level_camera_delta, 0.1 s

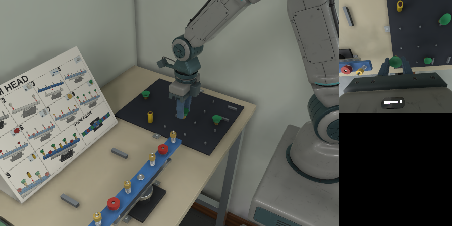R 57 617 824, 0 100 0, 52 0 86, 32. Base. Camera 738, 1 60 80, 100 -2 0

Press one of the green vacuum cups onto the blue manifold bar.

R475472454500500500468 B500500500
